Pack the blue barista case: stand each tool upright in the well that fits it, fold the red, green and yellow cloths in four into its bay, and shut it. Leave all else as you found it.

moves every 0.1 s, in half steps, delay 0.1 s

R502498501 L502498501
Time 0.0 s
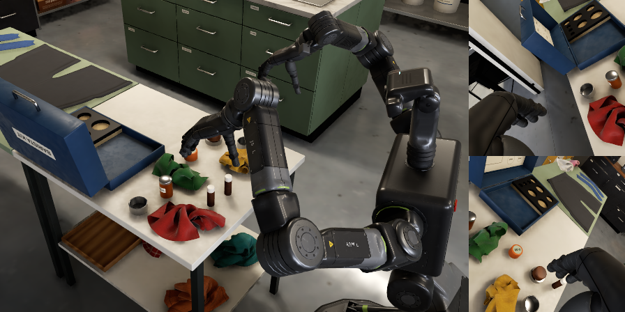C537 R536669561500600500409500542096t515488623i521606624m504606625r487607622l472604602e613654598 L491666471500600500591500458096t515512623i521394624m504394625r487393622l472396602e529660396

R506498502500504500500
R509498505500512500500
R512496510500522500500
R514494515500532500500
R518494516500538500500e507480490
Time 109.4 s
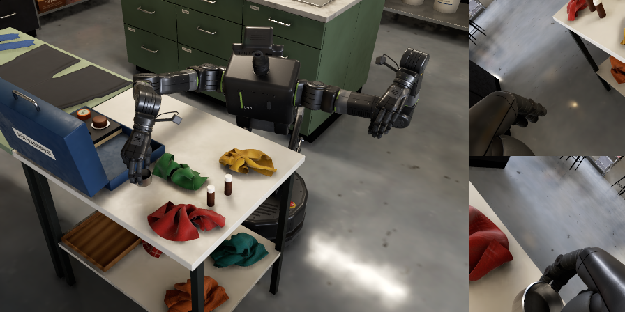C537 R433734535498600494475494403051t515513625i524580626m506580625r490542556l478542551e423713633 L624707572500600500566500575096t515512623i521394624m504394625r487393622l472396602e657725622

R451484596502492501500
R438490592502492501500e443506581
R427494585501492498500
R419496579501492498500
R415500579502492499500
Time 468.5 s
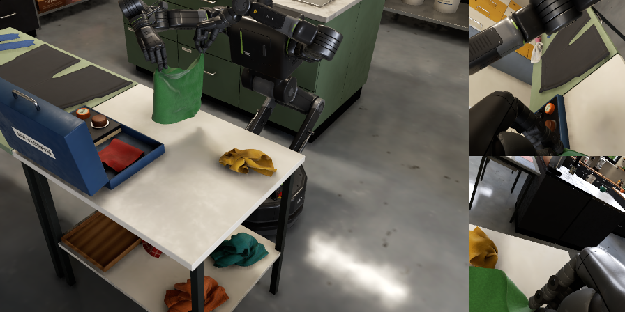C537 R443683616521597492549483415000t514539625i526547625m504549625r490543556l478541551e426677705 L476682650474594480591517463000t514456625i524451625m506450626r490457556l478459551e577657616

R500506573513472483500 L557500491510514495500
R502508573513472483500 L557500491512514495500
R507506571511474482500i494490496 L553498490510514493500
R513508570511478484500 L548500491510512493500e535526494
R527508566510482488500 L540502491508510494500t502489496m499508496e528518498
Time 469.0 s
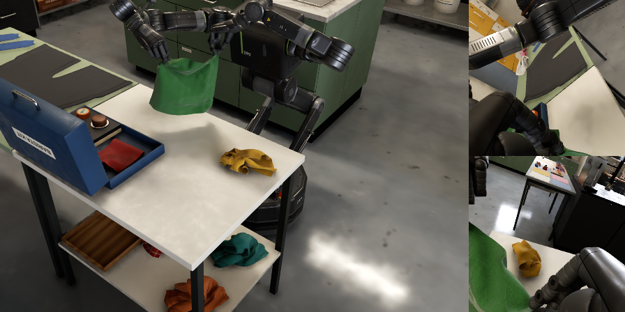C537 R443685634535593508565482426000t514539625i526548625m504549625r490543556l478541551e420683710 L489683648476597492587517453000t514456624i524451625m506449626r490457556l478459551e588666613

R535508564509486492500e478522533 L536504492507508496500t502491496m499507496e528518498
R542506562508488494500e480520534 L534504491507508496500
R543506560508488494500e483520530 L536504492507508496500
R543508560509488492500e484524527 L534506491508506494500m500507497
R543508560509488492500 L534504491506506493500
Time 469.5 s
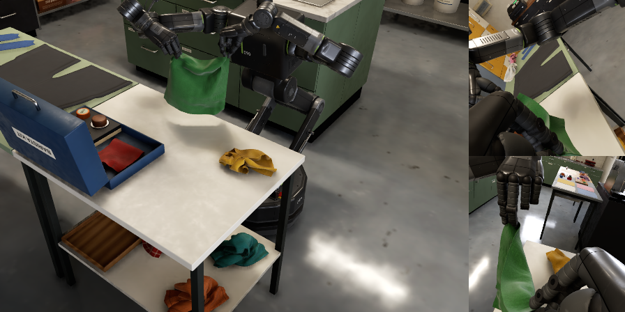C537 R453687650539590520572483433000t514540625i526548625m504549625r490543556l478541551e415690719 L499684645479598500584518448000t513457624i524452625m505450626r490457556l478459551e595671613

R542508562508488494500 L534504491506508495500
R542506562508488494500 L533504493506508495500
R542508562509488492500 L534504491507506496500
R542508558509488492500 L532504491507506496500
R534506549506490493500e493512523 L528504491506506495500
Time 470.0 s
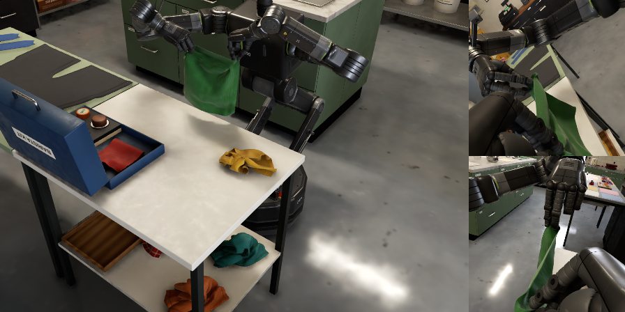C537 R464690666542586530578483439000t514540625i526548625m504549625r490543556l478541551e411696726 L507686643484598507581518445000t513458624i524452625m506450626r490457556l478459551e601675613

R525502536503492497500 L520502495503506497500
R513502520502496499500 L511500499
Ri494488495 L506498502501500498500t503487496i498505498m500509495
L502498501t503485495i498506498m499510495
R498498501 Lt503483494i497508497m499511494
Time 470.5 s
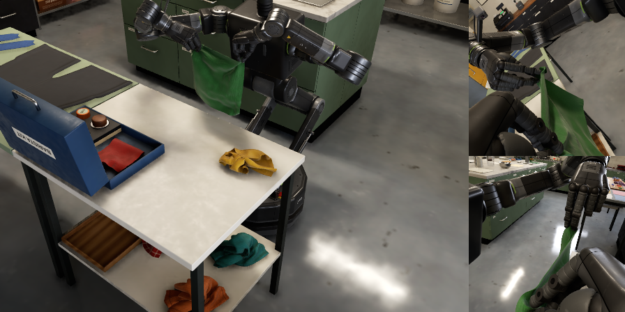C537 R468691672543584534580483442000t514540625i525550626m504549626r490543556l478541551e410698730 L511686642486598510580517442000t513457624i524452625m507449627r490457556l478459551e604677613

Lt503486494i497507497m498510494
Lt503490497i498505498m499508496
hold
Lt503489496m500509495
Lt503488495i498507497
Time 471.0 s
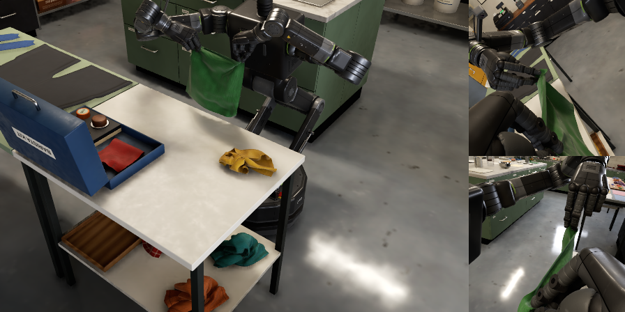C537 R468691672543584534580483442000t514540625i524550626m504549626r490543556l478541551e410698730 L511686642486599510580517443000t513457624i524451625m507449627r490457556l478459551e603677613

Lt503490497i498506498m499508496
hold
hold
hold
Lm498509496
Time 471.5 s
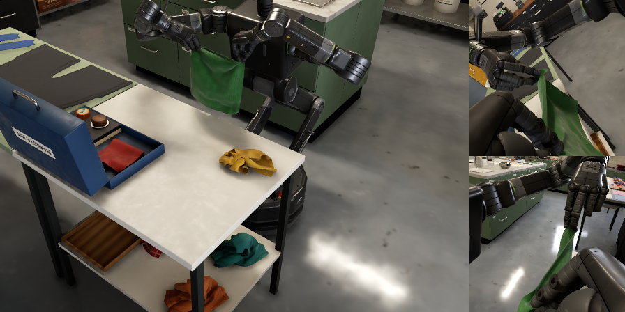C537 R468691672543584534580483442000t514540625i524550626m504549626r490543556l478541551e410698730 L511686642486599510580517443000t514456624i525451625m507448627r490457556l478459551e603677613

hold
hold
Lt503490496
hold
hold
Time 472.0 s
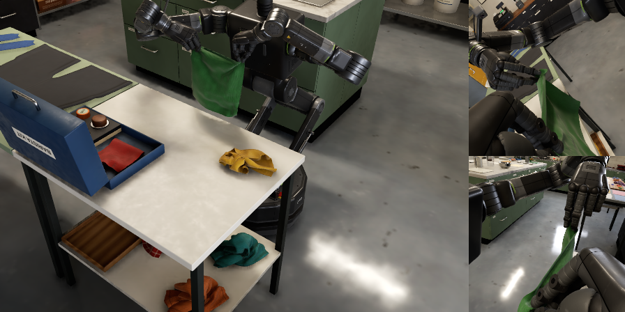C537 R468691672543584534580483442000t514540625i524550626m504549626r490543556l478541551e410698730 L511686642486599510580517443000t513457624i524452625m506449627r490457556l478459551e603677613

Lt503489496m500509495
Lt503486495i497507497m499510494
Lt503484494i497508497m499511494
Lt503489497i498506498m499509496
Lt503488496m499509495
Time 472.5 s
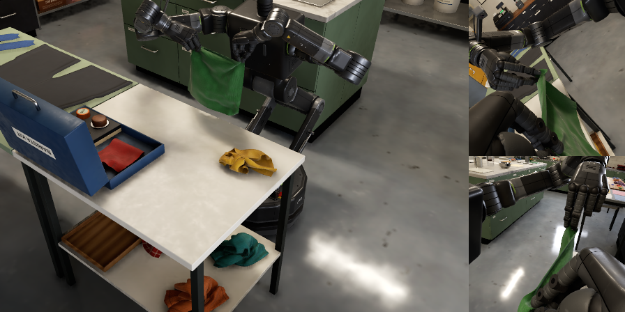C537 R468691672543584534580483442000t514540625i524550626m504549626r490543556l478541551e410698730 L511686642486599510580517443000t513457624i524452625m507449627r490457556l478459551e603677613

Lt502490496m498509495
hold
hold
Lt503487496m499509495
Lt503485495i497506498m499510495
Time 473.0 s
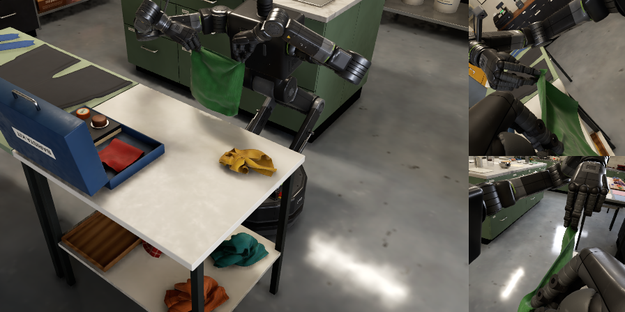C537 R468691672543584534580483442000t514540625i524550626m504549626r490543556l478541551e410698730 L511686642486599510580517443000t513457624i524453625m506449627r490457556l478459551e603677613

Lt504482494i497508497m499511494
Lt504481492i496509496m500513493
Lt505479491m500514492
Lt505478491i496509496
hold
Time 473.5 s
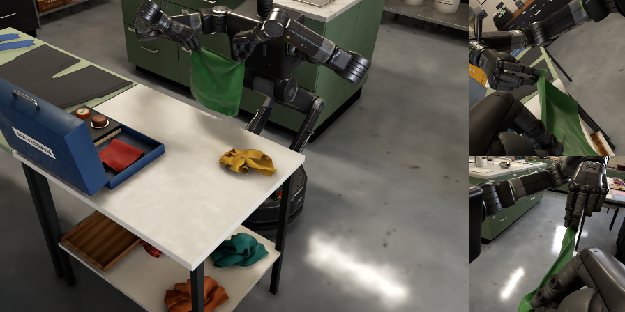C537 R468691672543584534580483442000t514540625i524550626m504549626r490543556l478541551e410698730 L511686642486599510580517443000t512456624i523453624m505449627r490457556l478459551e603677613

hold
hold
hold
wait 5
R501508504 L501508502
R505522506 L503522505
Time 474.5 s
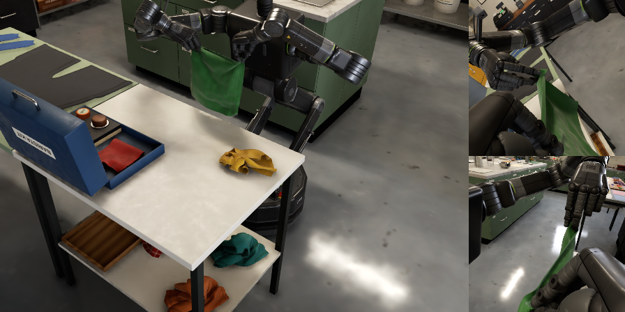C537 R468691672543584534580483442000t514540625i524550626m504549626r490543556l478541551e410698730 L511687642486599510580517443000t512456624i524454624m505449627r490457556l478459551e603677613

R506540508 L504540507
R506550508 L504552507e516518503
R506556508 L504558507
R506554508 L503556505
R499546498498500501500 L493548494
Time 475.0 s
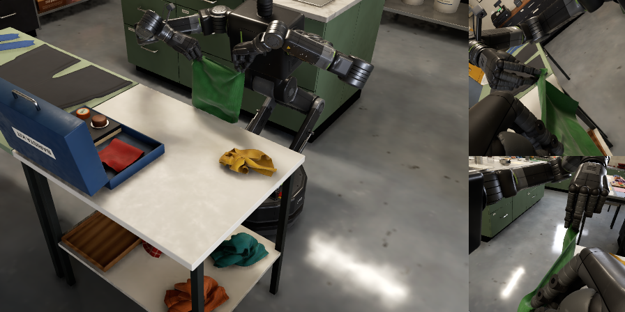C537 R469703674543584534580483442000t514540625i524550626m504549626r490543556l478541551e410704733 L511699643486599510580517443000t512456624i524454624m505449627r490457556l478459551e607681613

R488538484 L485540481
R480532475495502503500 L479534473
R479528473494502505500e502504492 L478532469
R481526474494500505500e503502490 L478530469
R481528474494500505500 L478530469
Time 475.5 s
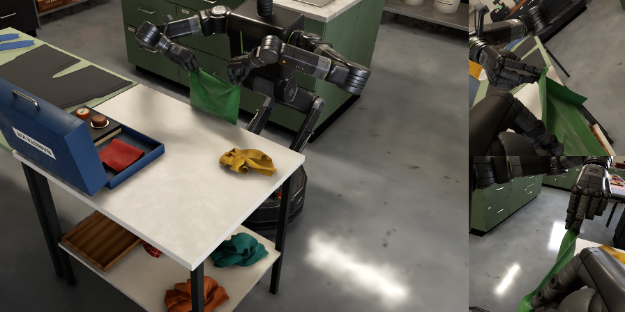C537 R465712668541586531580483442000t514540625i524550626m504549626r490543556l478541551e410708734 L507709637486599510580517443000t512456624i524454624m505449627r490457556l478459551e605686612

R479528473 L477530471
R477528472495502503500 L476530468e485508494
R479528473494502505500 L476530468
R479526473494500505500 L476528468
R477520471494500505500 L476524468
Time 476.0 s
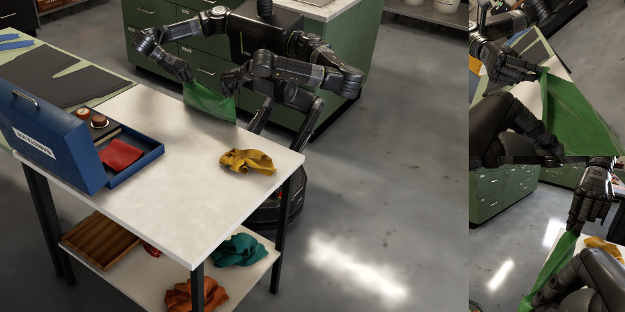C537 R460720661539588527580483442000t514540625i524550626m504549626r490543556l478541551e411711731 L500717629486599510580517442000t512456624i524454624m505449627r490457556l478459551e601689610

R478516469494502505500 L477520466
R478514469494502505500 L477516466
R475512470493502504500 L475514466
R475514470493500504500e507492481 L475514466
R475514470494500507500 L475514466
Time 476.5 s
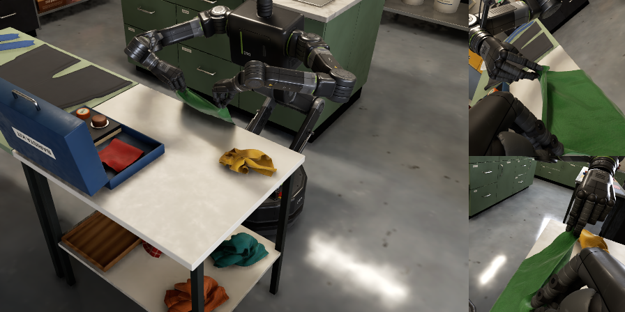C537 R454725652536590522580482442000t514540625i524550626m504549626r490543556l478541551e413711726 L494723619486599510580517443000t512456624i524454624m505449627r490457556l478459551e594692608

R478512469494502507500 L477514466
R478514469494502505500 L477516466
R476514468494502505500 L475514466
R475514470494500505500 L475514466e468502497
R475512470493500504500 L475514466
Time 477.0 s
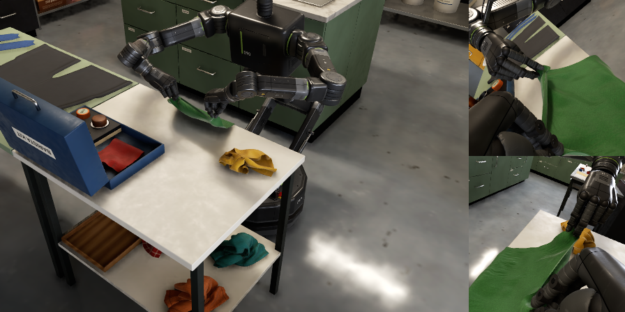C537 R447729643533593518580483442000t514540625i524550626m504549626r490543556l478541551e416710720 L487727610486599510580517443000t512456624i524454624m505449627r490457556l478459551e586695607

R477512471493502504500 L475512466
R475512470494502505500 L477514466
R476514468494502505500 L477514466
R476514468494502507500 L475514466
R478514469494502507500 L475514466
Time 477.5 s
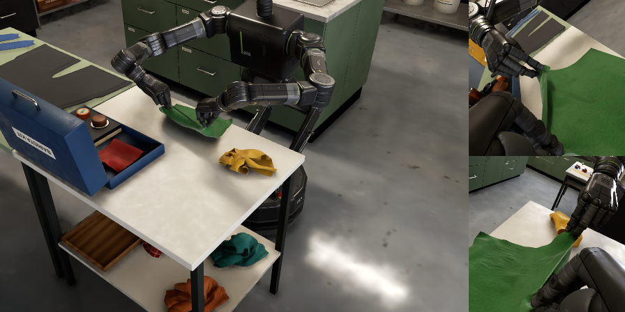C537 R441733634530595512580482442000t514540625i524550626m504549626r490543556l478541551e419709714 L481731601486599510580517442000t512456624i524454624m505449627r490457556l478459551e577696607

R477512471493500504500 L475514466
R477512471493500504500 L477514466
R482510476494500505500 L481510474e461500505
R486508483 L487508482e471498506
hold
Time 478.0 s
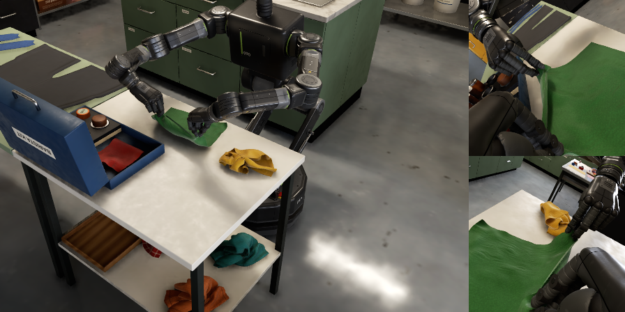C537 R435737626526596508580483443000t514540625i524550626m504549626r490543556l478541551e423707706 L475735592486599511580517443000t512456624i524454624m505449627r490457556l478459551e566698608

R498498499
L502498501
Lt504485494i497506497m500511494
Lt504490497i498503499m501508496
Lt504488496i498504498m501509495
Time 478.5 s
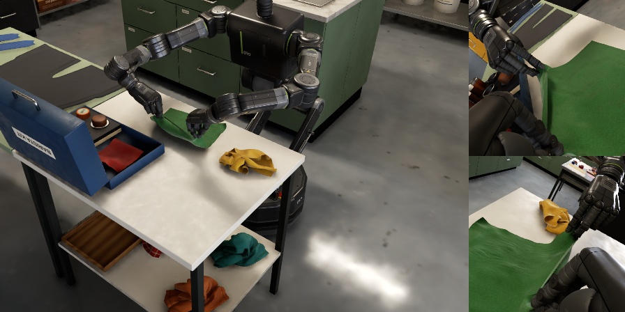C537 R434737625526596507580483443000t514540625i524550626m504549626r490543556l478541551e424707705 L474736591486599510580517443000t512456624i524454624m505449627r490457556l478459551e564698608

Lt504486495i498506498m500511495
Lt503491496i498504498m499509495
hold
L501496502
R503494505498500501500 L504492509500502500500t503490497
R504490509497498503500 L507488519500504500500
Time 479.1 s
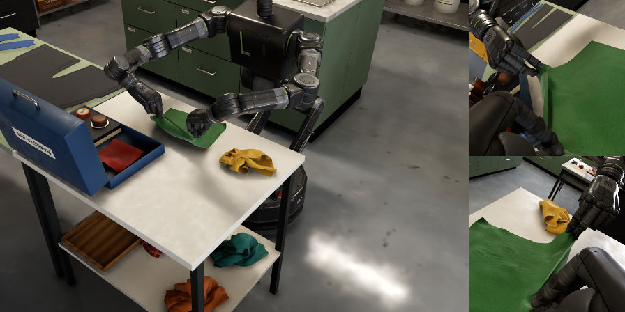C537 R434737625526596507580483443000t514540625i524550626m504549626r490543556l478541551e424707705 L474736591486599510580517443000t513456624i524453624m507448627r490457556l478459551e564698608

R502486515497496503500 L514480531498508499500
R503482518499494504500 L517476540498512499500
R505480520499494504500 L518472545499512498500
R505480520496494505500 L518474545499512498500
R505480520496492505500 L518472545499512498500e513484498
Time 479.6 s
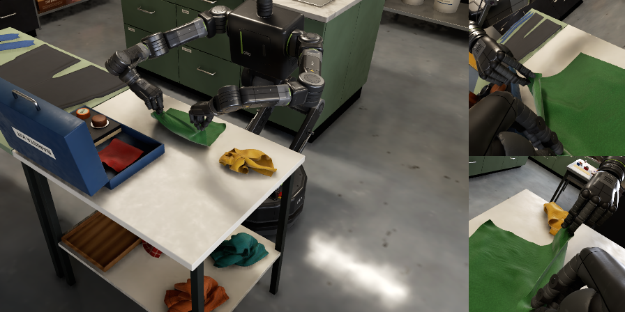C537 R435734628523597506582484446000t514540625i524550625m504549626r490543556l478541551e422706708 L477731599488599510576516437000t513455624i524453625m507448627r490457556l478459551e569696608

R505480518496492505500e491488510 L518474545499514498500e513484500
R507488521497494503500 L517482542499514498500e508490500
R508498523497496503500 L515496540498514499500e506500500
R509510526499498504500 L515510536498514499500e506508500
R513516527497500503500 L515520534501514498500e504512499
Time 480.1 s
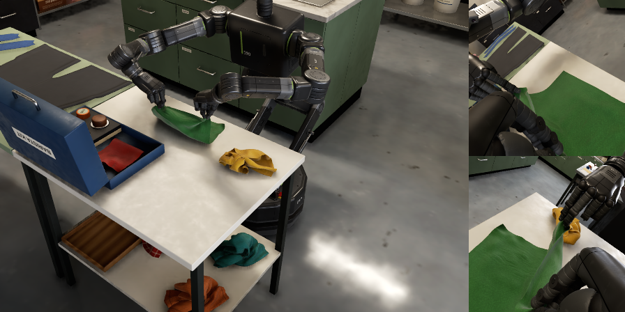C537 R436731633519598505586486451000t514540625i524550625m504549626r490543556l478541551e419705713 L481727609490599509568513428000t513455624i524453624m507448627r490457556l478459551e573693607

R514520529497500503500 L516524532501516498500
R514522529497498503500 L516528532498516499500
R513520529496498505500 L514526531498516499500
R515522527 L514524531498514499500
R514522529497500503500 L514526531498516499500
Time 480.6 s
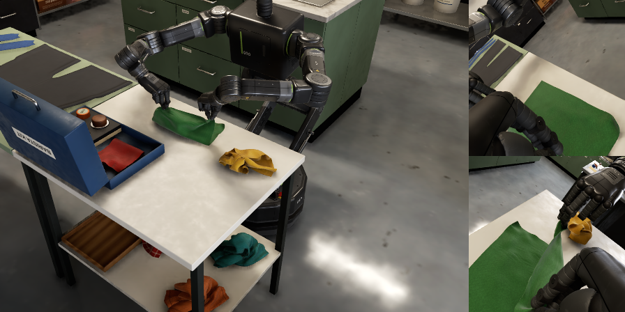C537 R439737639515599502587488452000t514540625i524550625m504549626r490543556l478541551e415711721 L485734617493599509558512419000t513455624i524453624m507448627r490457556l478459551e574697607

R515522527497500503500 L514526531498516499500
R513520529494500505500 L516526532501514498500
R513520529 L516526532501514498500
R514520529497498503500 L516524530498514499500e500506500
R515522527497498503500 L514524531498516499500
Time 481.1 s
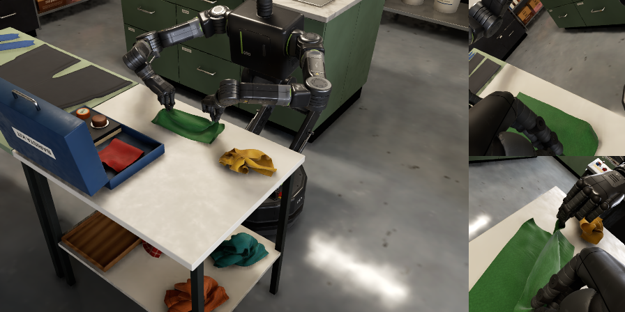C537 R442743646512599499587489452000t514540625i524550625m504549626r490543556l478541551e413715730 L488741625495599510547511412000t513455624i524453624m507448627r490457556l478459551e575701607

R515522527496500505500 L514524529498516499500
R513520527497500503500 L516526532498516499500
R512516524497498503500 L514520525498512499500
R510512517 L509514519500508500500
R505506510499500502500 L505506510500504500500
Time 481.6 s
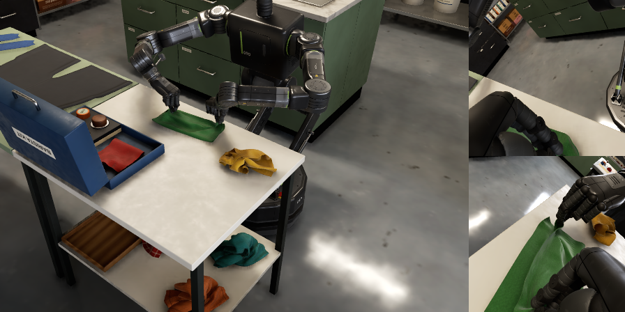C537 R445748653508600496588491454000t514540625i524550625m504549626r490543556l478541551e411718738 L492747632497600508535509407000t513455624i524453624m507447627r490457556l478459551e575703607

L503502505
hold
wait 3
R502496499 L502500501
hold
hold
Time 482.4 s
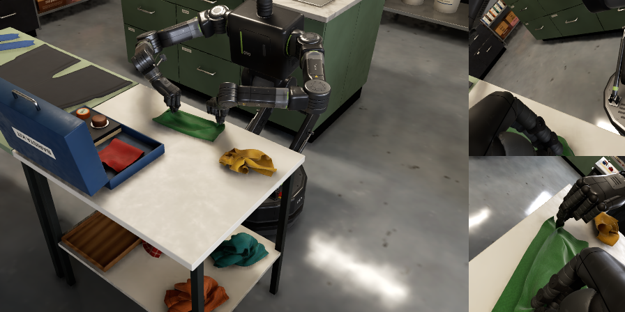C537 R445749654508600496588491454000t514540625i524550625m504549626r490543556l478541551e411719739 L492749634497600508533509406000t513455624i524453624m507447627r490457556l478459551e575703607

R502498501
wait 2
R502502507499500502500 L503500503498510499500
R500504515501500502500e497494512 L507504506498518499500
R499506518503500503500 L506506508498522499500
R499504516501500504500 L506508508496522499500
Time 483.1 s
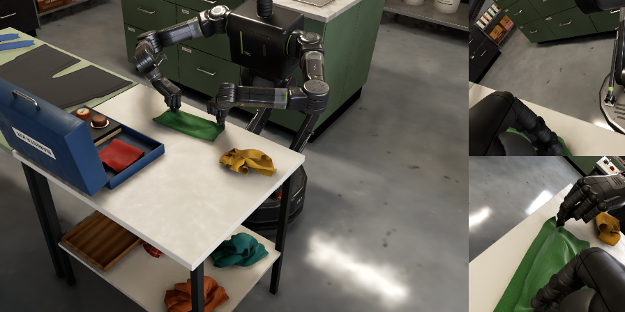C537 R445750655507600496588492454000t514540625i524550625m504549626r490543556l478541551e411718740 L493749634498600508528508404000t513455624i524453624m507447627r490457556l478459551e574704608

R501508517501500504500 L507508506496522499500
R501508517503500505500 L507506506496520499500
R500506515 L507506506498516499500
R500506513 L507506506498512499500
R502506509 L507508506e496498499
